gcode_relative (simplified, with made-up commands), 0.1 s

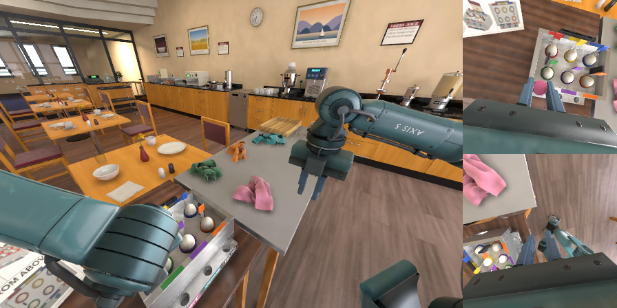R 321 -305 314, -1 0 -100, -84 -54 1, 22. L 316 81 255, 44 26 -86, 52 -85 0, 24. Base. Camera 114 -30 584, 82 -29 -49, -33 -94 0

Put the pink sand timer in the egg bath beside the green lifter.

T2 G91 G1 X-4.4 Y-4.8 Z-26.4 A0.0 B0.0 C0.0 S16.4
